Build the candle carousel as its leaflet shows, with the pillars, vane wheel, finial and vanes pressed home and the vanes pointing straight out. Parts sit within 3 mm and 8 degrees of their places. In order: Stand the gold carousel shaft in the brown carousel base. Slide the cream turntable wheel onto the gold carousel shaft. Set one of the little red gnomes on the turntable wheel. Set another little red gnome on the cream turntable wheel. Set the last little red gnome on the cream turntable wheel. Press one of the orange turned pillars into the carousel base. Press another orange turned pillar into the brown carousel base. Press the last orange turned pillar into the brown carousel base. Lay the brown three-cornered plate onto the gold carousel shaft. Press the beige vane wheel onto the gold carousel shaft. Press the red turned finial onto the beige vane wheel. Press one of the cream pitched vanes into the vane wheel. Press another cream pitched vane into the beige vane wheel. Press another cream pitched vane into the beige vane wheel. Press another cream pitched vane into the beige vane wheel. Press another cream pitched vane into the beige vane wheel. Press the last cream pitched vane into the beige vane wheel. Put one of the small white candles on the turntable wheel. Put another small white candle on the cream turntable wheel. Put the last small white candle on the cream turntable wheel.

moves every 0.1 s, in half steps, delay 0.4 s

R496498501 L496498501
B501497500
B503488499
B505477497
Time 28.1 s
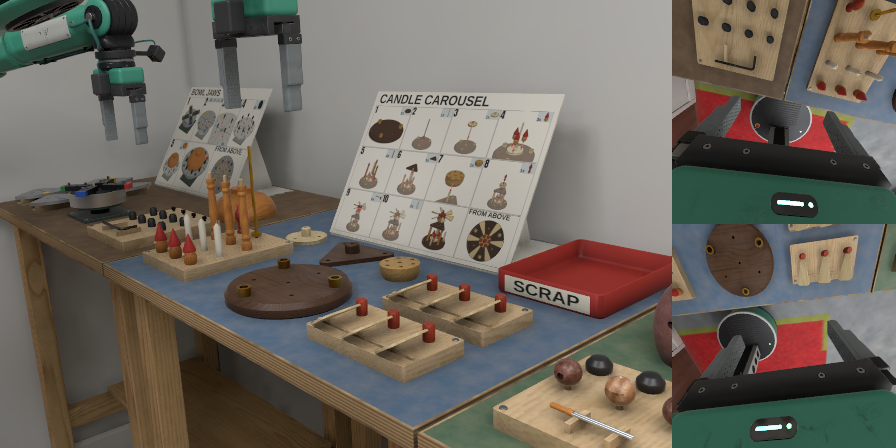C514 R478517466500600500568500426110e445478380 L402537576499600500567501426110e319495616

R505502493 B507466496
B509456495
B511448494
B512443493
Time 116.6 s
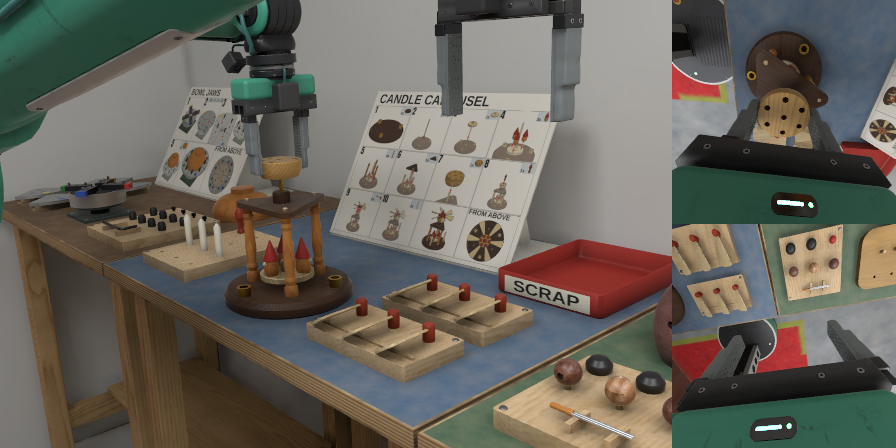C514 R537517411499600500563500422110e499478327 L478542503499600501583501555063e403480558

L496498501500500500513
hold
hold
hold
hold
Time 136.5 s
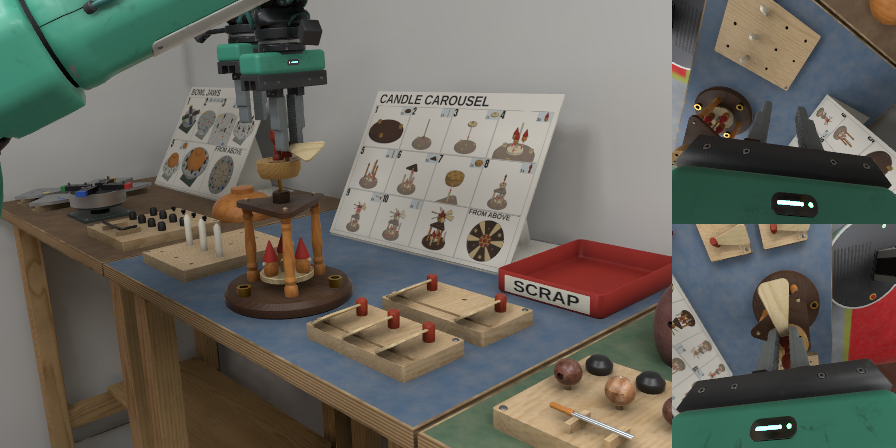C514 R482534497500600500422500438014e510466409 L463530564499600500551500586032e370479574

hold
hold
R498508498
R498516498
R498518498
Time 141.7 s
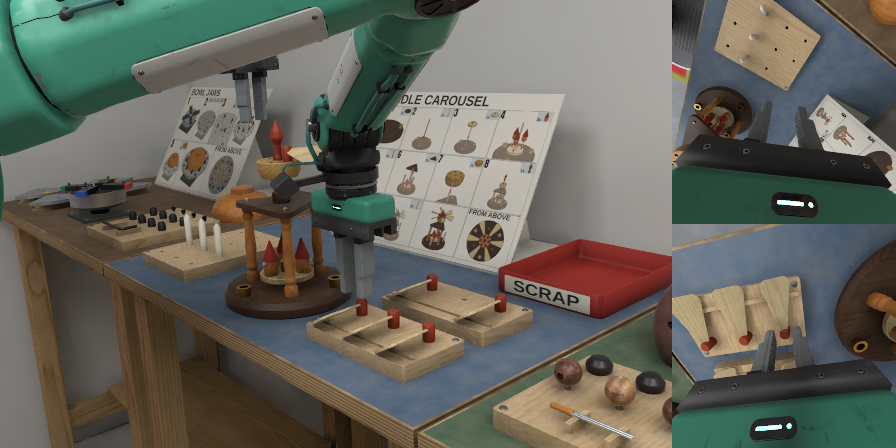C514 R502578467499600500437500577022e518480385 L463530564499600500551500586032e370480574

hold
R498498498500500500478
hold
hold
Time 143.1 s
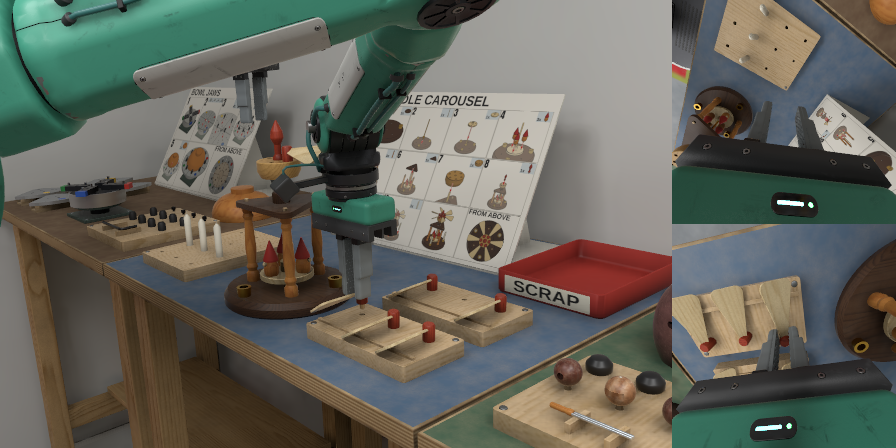C514 R503576467500600500437500578014e518481383 L463530564499600500551501586032e370480574

R475378522498510502500e478446514
R458386539498518502500
R444398554498524500500
R432416568500528500500
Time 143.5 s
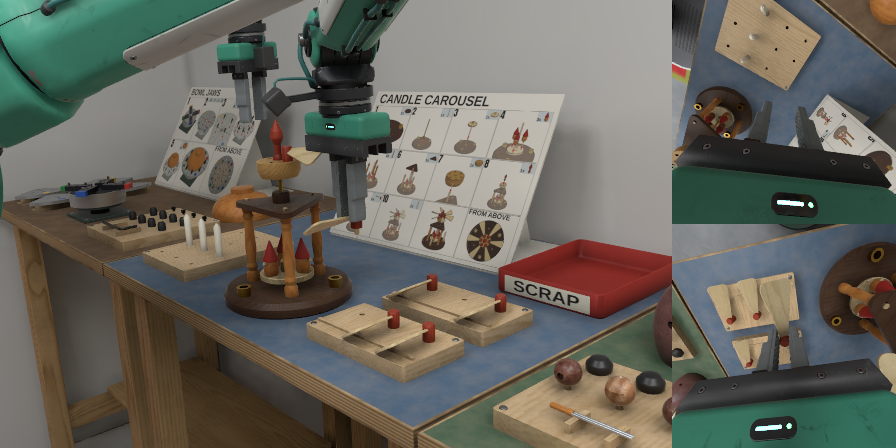C514 R502549467500600500437500578014e515469377 L463530563499600500551500586032e370480574

R424434577500532502500
R416456583500536502500e457456596
R414478583500538502500e453464599
R426508571500532502500e464486587
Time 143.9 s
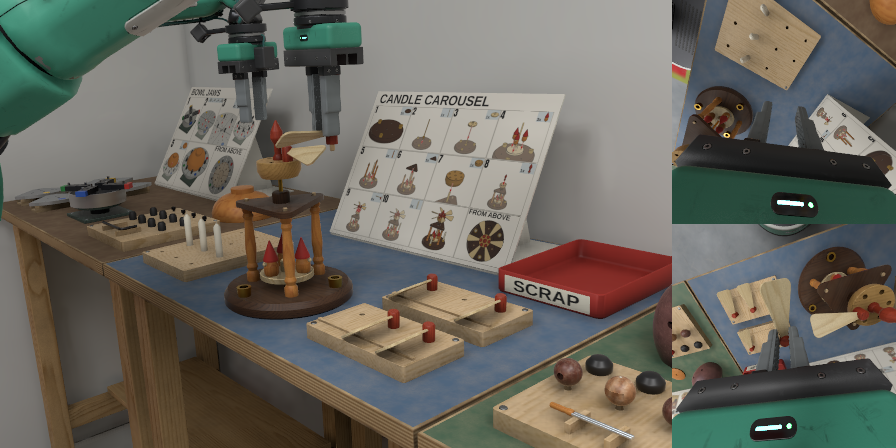C514 R494524476499600499447500585014e509456384 L463530563499600500551500586032e370480574

R446536553502524502500e477504571
R472556527502512502500e493516546
R491564506
R499556496
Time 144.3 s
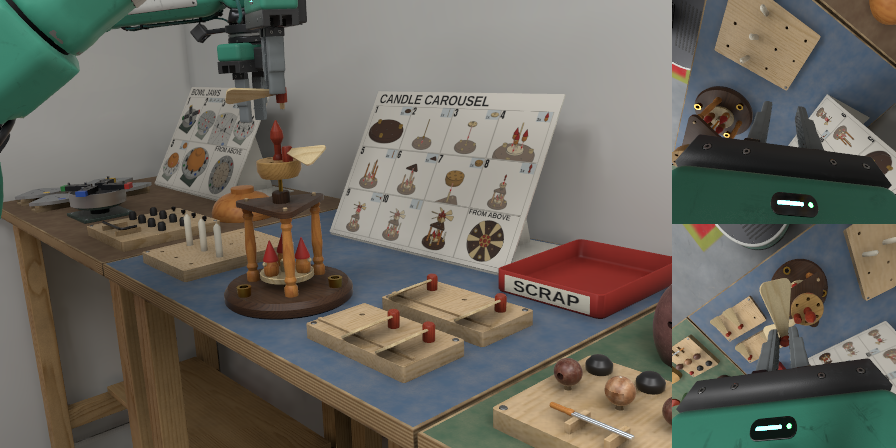C514 R477514494498600499472500596014e500446404 L463530564499600500551500586032e370479574

R499540496
R497522496
hold
hold
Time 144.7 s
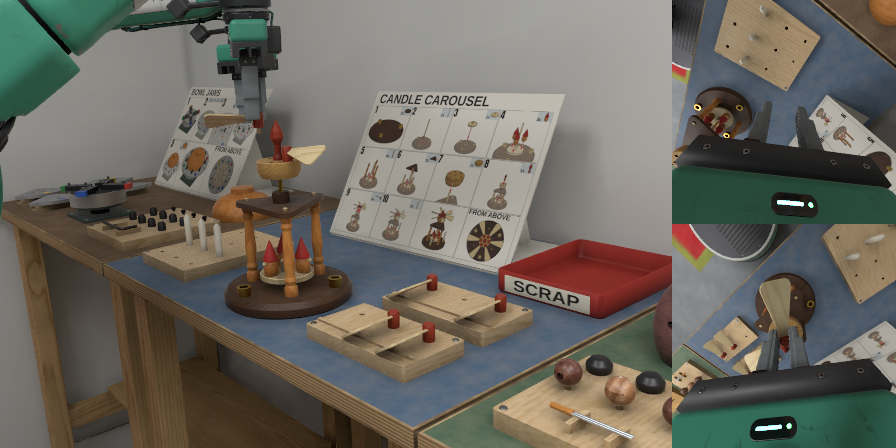C514 R470525503497600500483500598014e498448415 L463530564499600500551501586032e370480574

hold
hold
hold
R502498498
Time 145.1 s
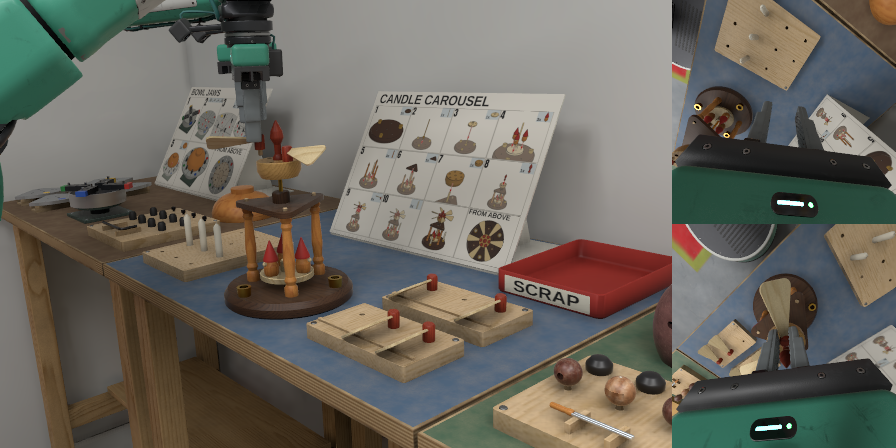C514 R469531502497600500482499598014e499450416 L463530564499600500551500586032e370479574

hold
hold
hold
R499500496
R501504494498500498500
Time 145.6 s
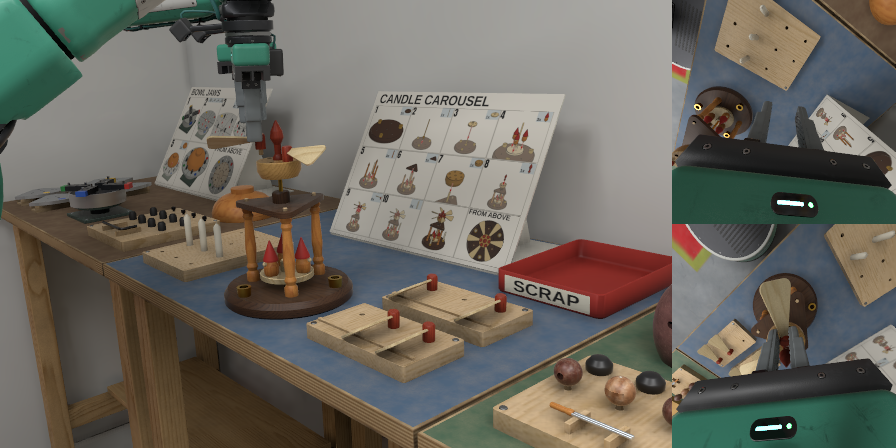C514 R470531502497600500482499598014e499450416 L463530564499600500551501586032e370480574

R501506494498498498500
R499508496
R499510496
R499510496
R500510498
R500510498
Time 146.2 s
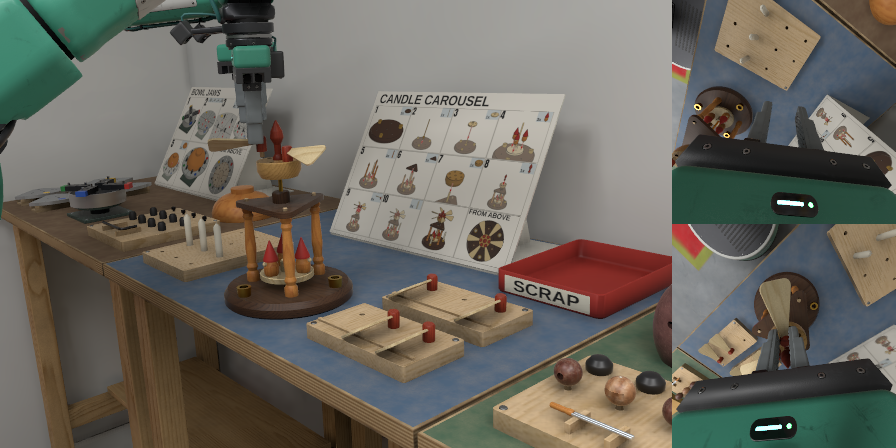C514 R470532502497600499482501598014e499451417 L463530564499600500551501586032e370480574

R499506496
R499504496
hold
hold
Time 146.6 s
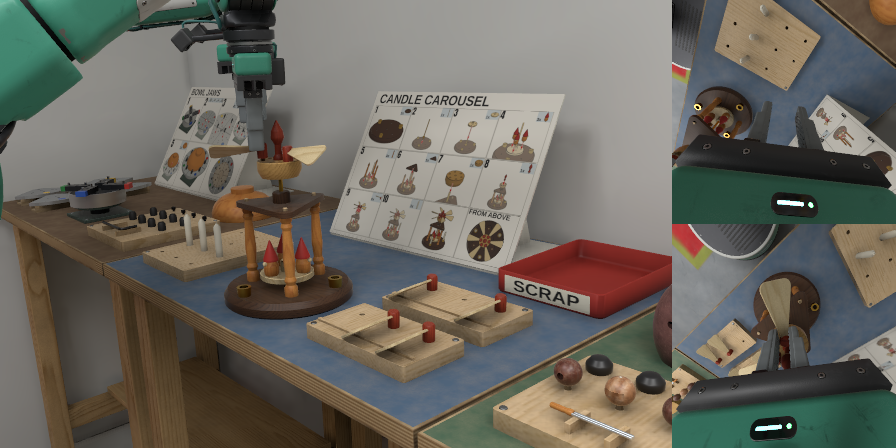C514 R470534502497600499481501598014e499452417 L463530564499600500551500586032e370480574

R500512498
R499518496
R501520496
R503516495
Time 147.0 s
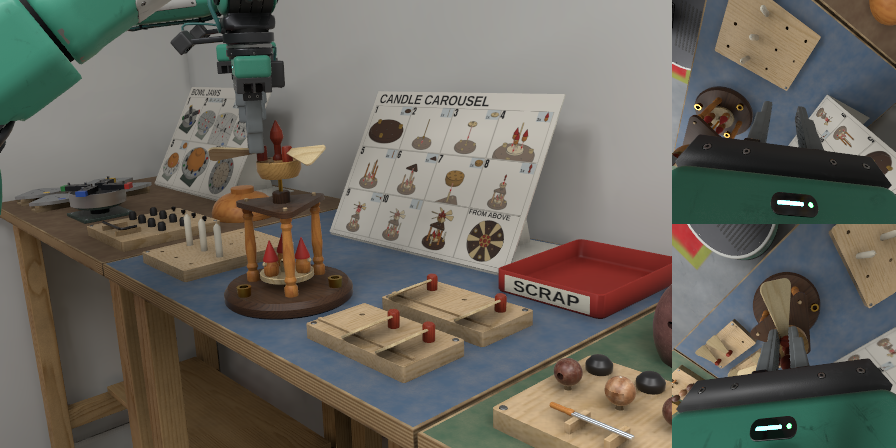C514 R470535502497600499481500598013e500452417 L463530564499600500551500586032e370480574

R503506495
R503498495
R501496496
hold
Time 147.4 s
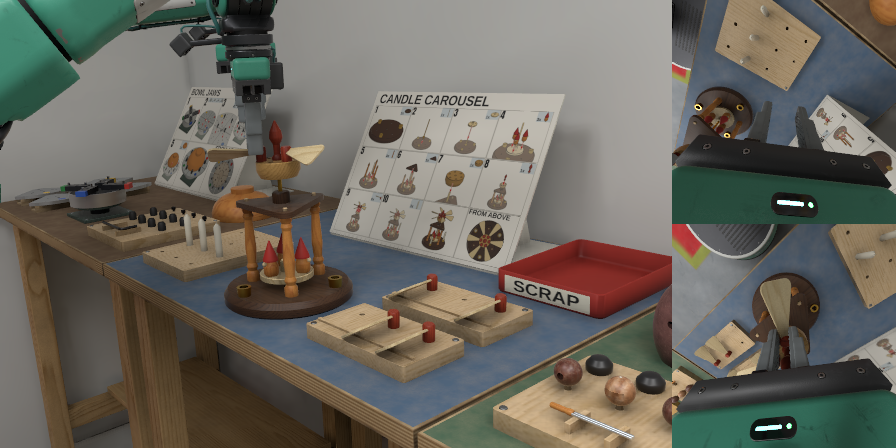C514 R470535502498600500481500598014e500452418 L462530563499600500551500586032e370480574

hold
hold
hold
R500498498500500500510
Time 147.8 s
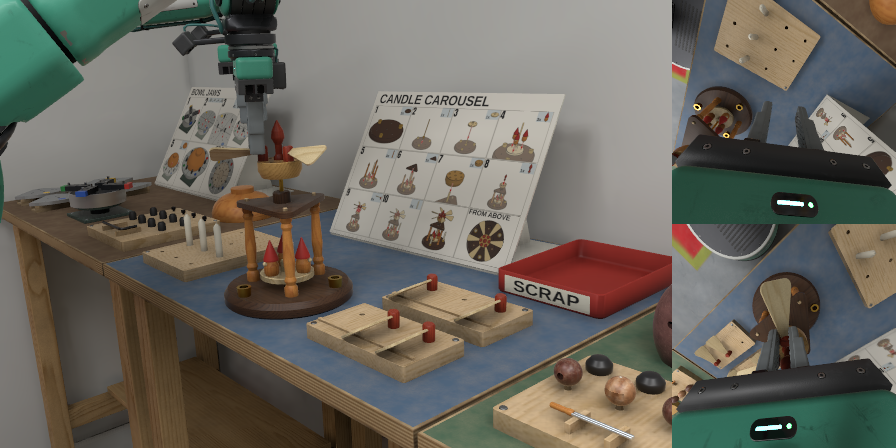C514 R470535502497600499481500598014e500453417 L463530564499600500551501586032e370480574

R500498498500500500509
R499498496
hold
hold
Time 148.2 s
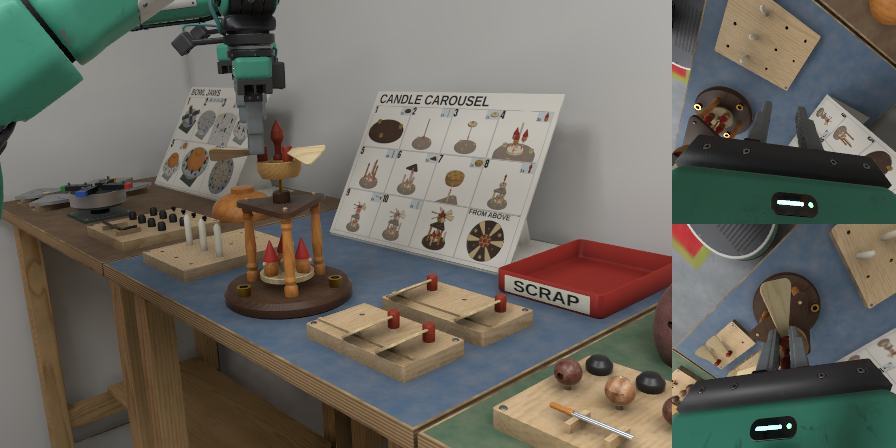C514 R470535502497600499481500598014e500452417 L463530564499600500551500586032e370479574

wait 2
R500474498
R500446498
R505422495
R517412493500496500500
R542428487500488500500
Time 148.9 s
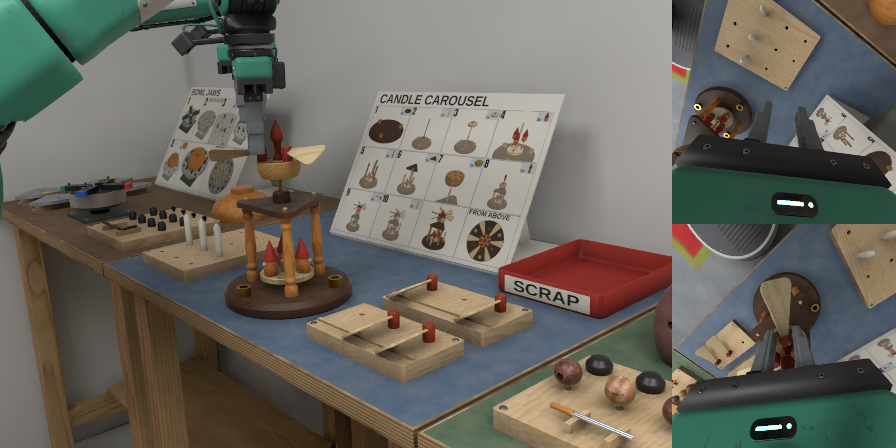C514 R470535502497600499481500598023e500452417 L463530564499600500551501586032e370480574

R572458482500482500500
R595494476500478500500e529524467
R609526474500474498500e535536466
R607548472502474498500e538548471
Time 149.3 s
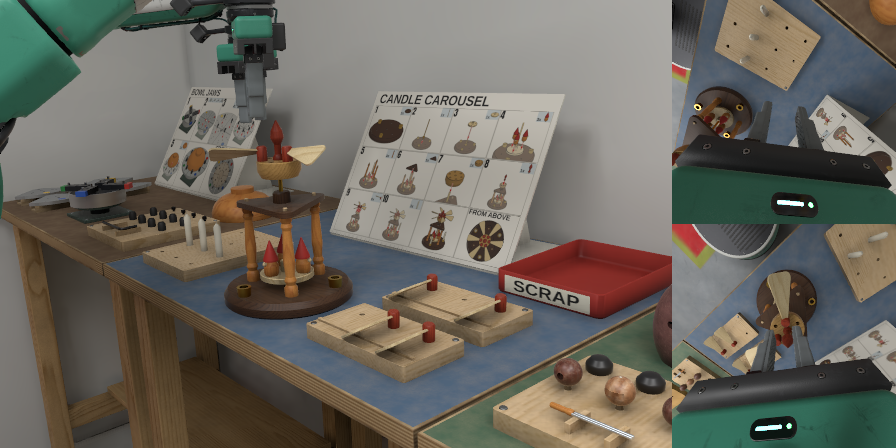C514 R472520501497600499480500598023e498448413 L463530564499600500551500586032e370479574

R599564474502476498500e539554475
R589574477502478498500e535556480
R582584479500478498500e531556489
R574592482500480498500e527558493
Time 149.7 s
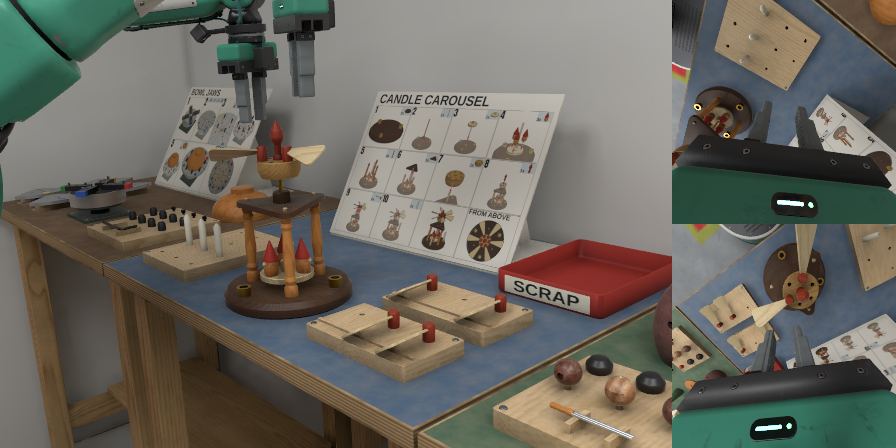C514 R492517497498600499464500593023e504452405 L463530564499600500551501586032e370480574

R566598483502484498500e524558498
R554604485502488498500
R545606489502490498500
R533604491502490500500
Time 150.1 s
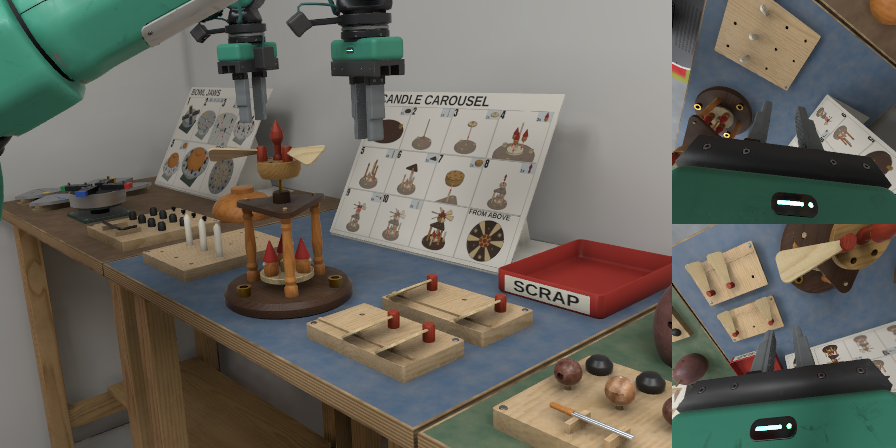C514 R512534491498600499448500585023e511463399 L463530563499600500551500586032e370480574

R523600492
R512586496500498498500
R504570497
R500552498e501524518
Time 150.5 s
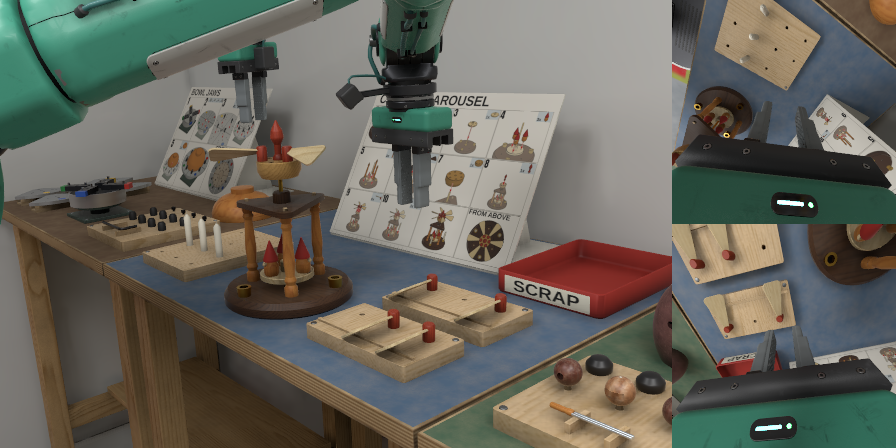C514 R525557488499600499439500579023e516476398 L463530563499600500551500586032e370480574

R498536498
R498516500
R498504498
hold
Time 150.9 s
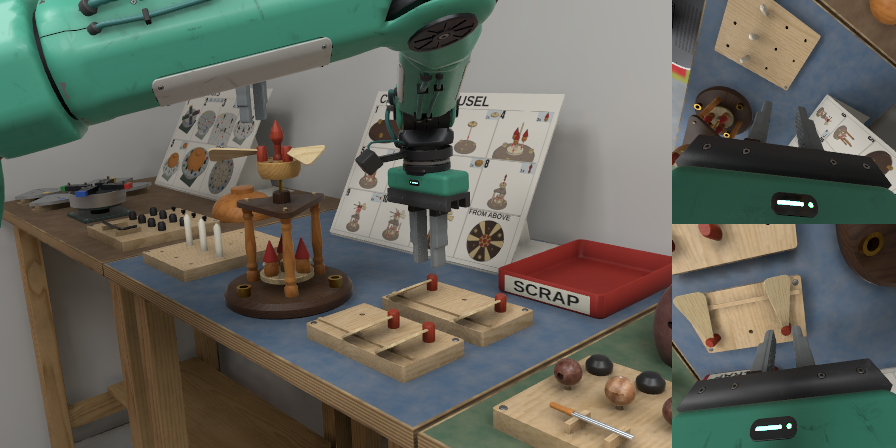C514 R528577487499600499437500578023e518487400 L463530563499600500551500586032e370480574

hold
hold
hold
hold
R498498500
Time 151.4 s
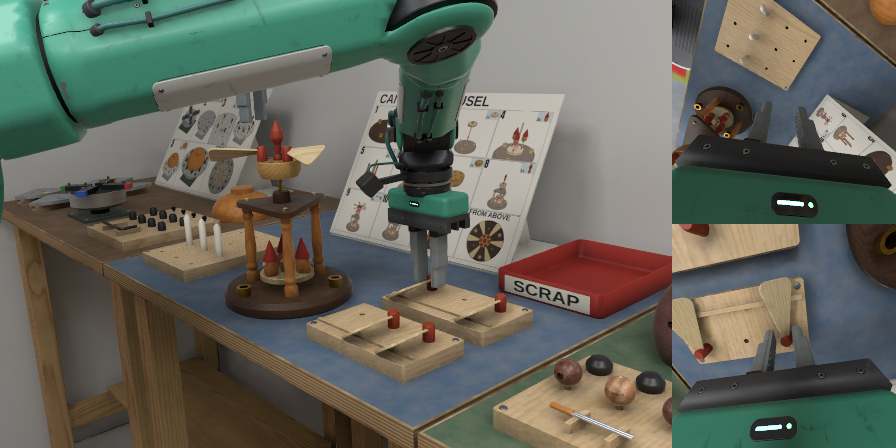C514 R528582487500600499437500578023e518489402 L463530563499600500551500586032e370480574

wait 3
R498498498500500500478
hold
hold
R498498498
hold
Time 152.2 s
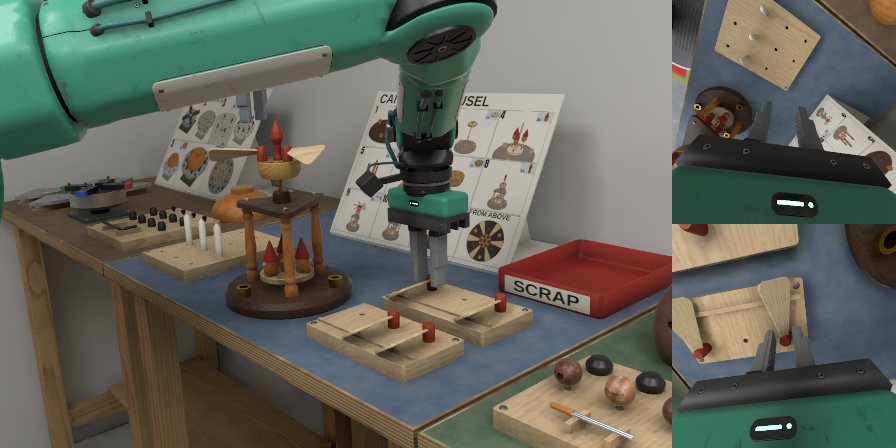C514 R528582487500600499437500578023e518488402 L463530563499600500551500586032e370480574

hold
R498474498
R496444501500502500500
R490418512500510500500
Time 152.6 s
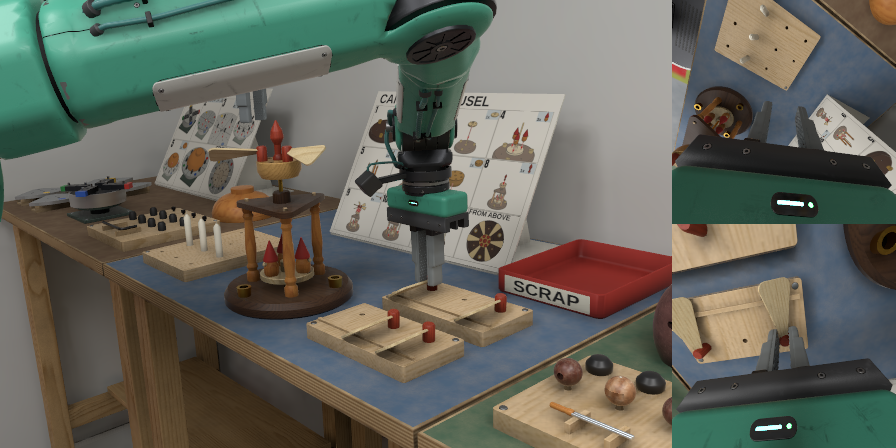C514 R528582487500600499437500578014e518488402 L463530564499600500551500586032e370480574

R480402528500518500500
R470398541500530500500
R459400549500540502500e475450543
R450402553500546502500
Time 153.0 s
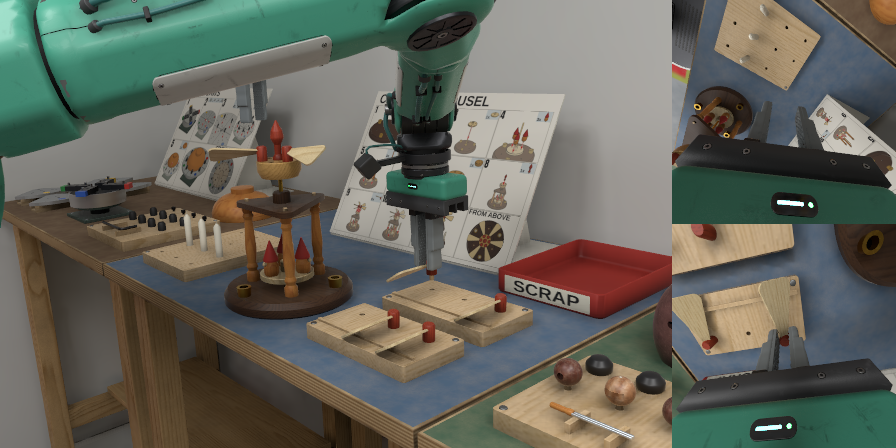C514 R528574488500600500438500579014e518486401 L463530563499600500551501586032e370479574

R444404552500552500500
R436408545500556500500
R430412540500560502500
R420416533500564502500
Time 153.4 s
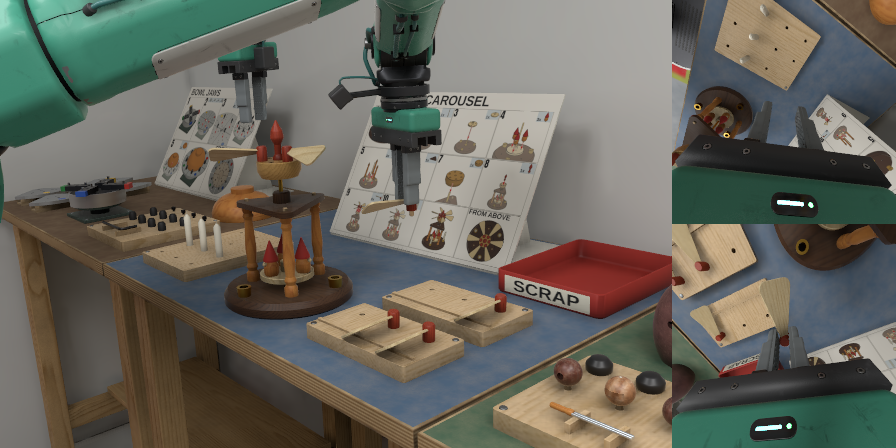C514 R521552498499600500460500592014e514475406 L463530564499600500551501586032e370480574

R413420524500568502500
R407426513500570502500e451436520
R401434504500572502500
R401450490500570502500
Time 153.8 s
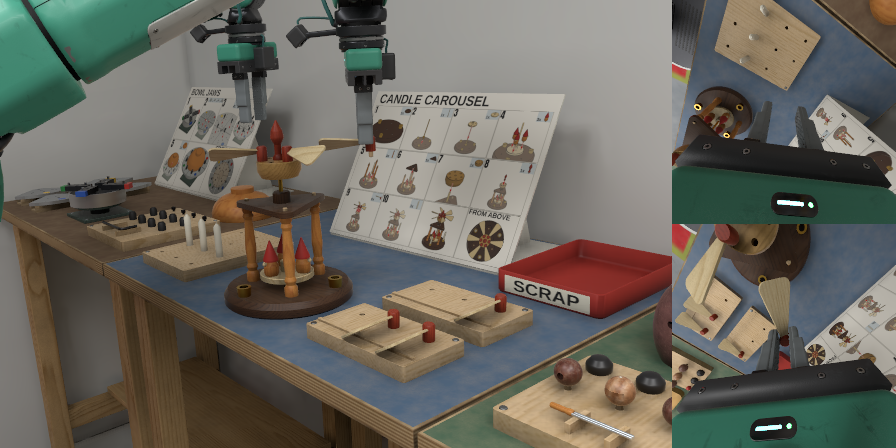C514 R507533508498600500504500600014e507463415 L463530564499600500551501586032e370480574

R405472479500564502500
R432506479500546502500
R459536484500526502500
R482554491500512502500
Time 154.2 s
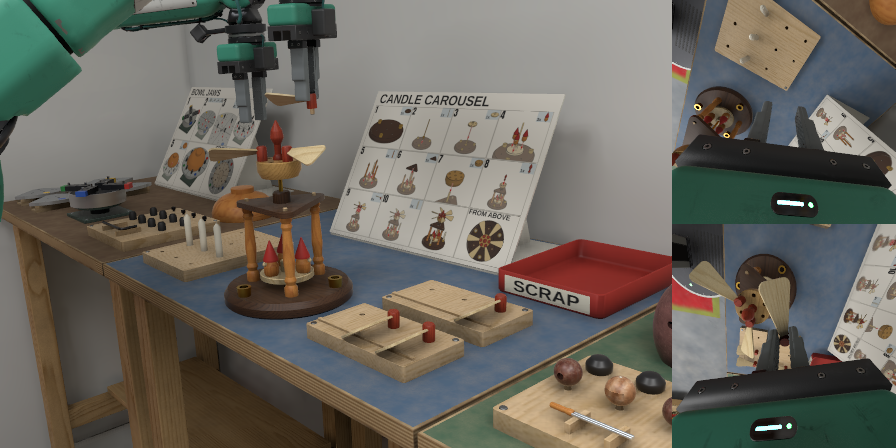C514 R486517512498600501555500584014e496448419 L463530564499600500551501586032e370480574

R497560496
R502552498
R499536496
R497518496
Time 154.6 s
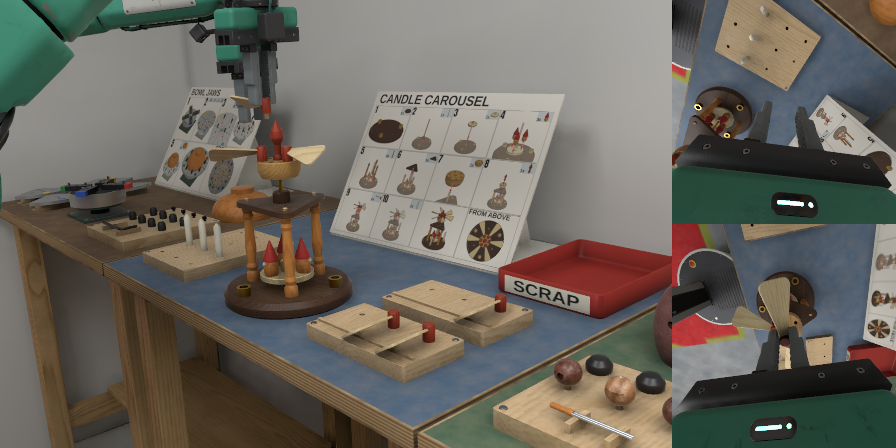C514 R473521509498600502577500564014e490441419 L463530564499600500551500586032e370480574

hold
hold
hold
R502500498
